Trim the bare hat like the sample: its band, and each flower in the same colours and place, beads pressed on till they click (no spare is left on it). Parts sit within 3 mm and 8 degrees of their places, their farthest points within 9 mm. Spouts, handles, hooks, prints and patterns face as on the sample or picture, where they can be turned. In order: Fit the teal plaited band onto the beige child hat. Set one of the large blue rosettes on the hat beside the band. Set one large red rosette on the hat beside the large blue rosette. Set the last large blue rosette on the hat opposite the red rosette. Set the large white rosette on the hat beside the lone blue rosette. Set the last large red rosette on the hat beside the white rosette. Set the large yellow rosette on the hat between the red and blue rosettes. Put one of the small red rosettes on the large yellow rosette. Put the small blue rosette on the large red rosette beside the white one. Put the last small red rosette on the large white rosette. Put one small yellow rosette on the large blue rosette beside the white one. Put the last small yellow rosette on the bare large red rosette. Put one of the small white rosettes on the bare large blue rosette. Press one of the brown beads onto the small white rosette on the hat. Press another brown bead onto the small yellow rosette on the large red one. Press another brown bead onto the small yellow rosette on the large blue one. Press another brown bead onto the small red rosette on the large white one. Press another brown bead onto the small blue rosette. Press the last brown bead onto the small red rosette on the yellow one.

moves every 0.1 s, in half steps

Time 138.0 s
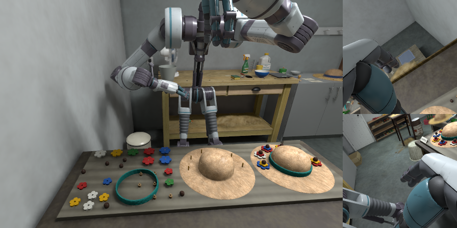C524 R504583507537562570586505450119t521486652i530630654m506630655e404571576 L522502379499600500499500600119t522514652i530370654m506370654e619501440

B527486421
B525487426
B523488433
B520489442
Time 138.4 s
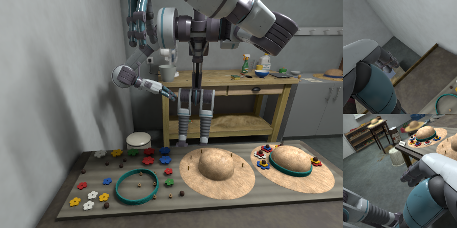C524 R489583507549562561575505434119t521486652i530630654m506630655e405571596 L482502378500600500518500598119t522514652i530370654m506370654e585501417

B516491452
B513494463
B509496475
B504498488
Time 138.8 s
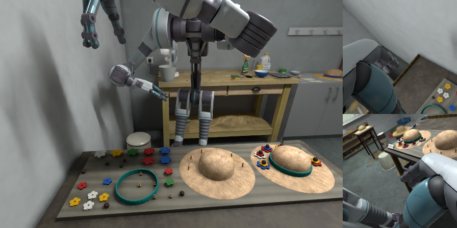C524 R478583509557562554566505425119t521486652i530630654m506630655e406571606 L454503382500600500531500595119t522514652i530370654m506370654e566501408

hold
hold
hold
hold
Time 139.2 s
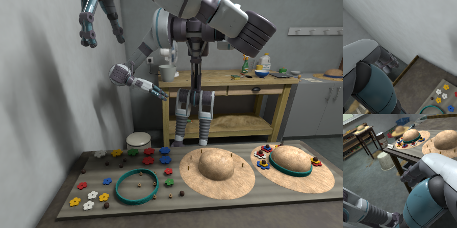C524 R478583509557562554566505425119t521486652i530630654m506630655e407571607 L454502382499600500532500595119t522514652i530370654m506370654e565501408

hold
hold
hold
hold
